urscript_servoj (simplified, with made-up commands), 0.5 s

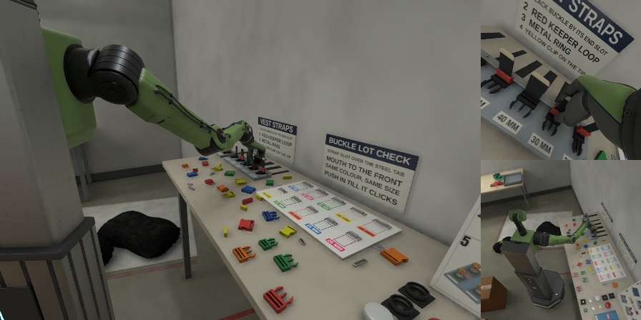R joints 39 33 49 -62 45, 606 -559 44, 5 -2 -100, 50 -87 4, 5, tips 14 37 124, 23 58 125, 6 56 125, -10 43 56. Torso joints 705. Base. Camera -511 -412 439, 95 -6 -32, -6 -100 1
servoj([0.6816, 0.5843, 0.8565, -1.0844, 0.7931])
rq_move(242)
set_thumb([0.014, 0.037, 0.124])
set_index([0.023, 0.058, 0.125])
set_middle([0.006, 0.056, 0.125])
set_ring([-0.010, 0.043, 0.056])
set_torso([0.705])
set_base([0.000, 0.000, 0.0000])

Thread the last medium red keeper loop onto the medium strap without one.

servoj([0.6807, 0.5893, 0.8790, -1.1064, 0.7925])
rq_move(216)
set_thumb([0.014, 0.031, 0.125])
set_index([0.024, 0.062, 0.125])
set_middle([0.006, 0.062, 0.126])
set_ring([-0.010, 0.043, 0.055])
